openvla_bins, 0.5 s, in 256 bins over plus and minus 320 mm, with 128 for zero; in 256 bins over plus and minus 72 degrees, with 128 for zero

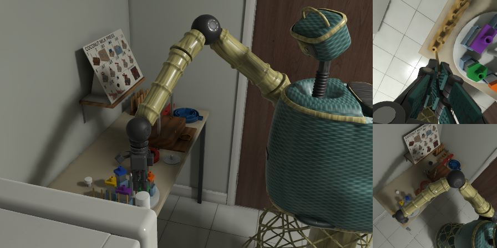R -170 228 1323, -3 90 43, 1 -43 90, 5. Camera 1005, 2 -89 -46

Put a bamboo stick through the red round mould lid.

121 87 150 130 128 128 0
